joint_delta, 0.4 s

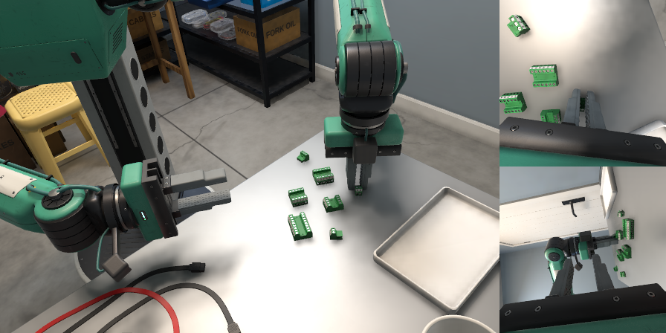R joints 63 -18 -73 49 -36 38 1, 552 423 112, -19 98 1, -1 0 -100, 29. L joints -33 90 24 96 89 -81 2, 458 636 13, -1 0 -100, 7 100 0, 9. Torso joints 576. Camera 939 515 473, -76 -9 -64, -2 99 -12

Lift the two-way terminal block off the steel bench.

R500501500500500500500500 L523535511514531470402491
